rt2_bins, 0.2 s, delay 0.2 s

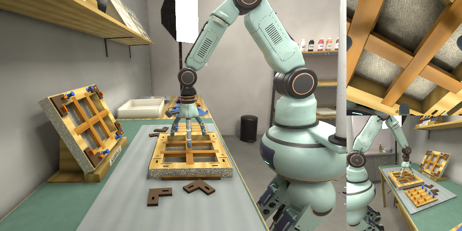R 403 23 83, 0 0 -100, 1 -100 0, 142, tips 0 -80 147, 70 40 147, -69 40 147. Base. Camera 417 848 398, 5 -97 -26, -100 -5 -4

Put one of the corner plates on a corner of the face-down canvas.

0 130 125 133 128 128 126 59 128 130 128 121 123 128 134 125 128 128 128 128
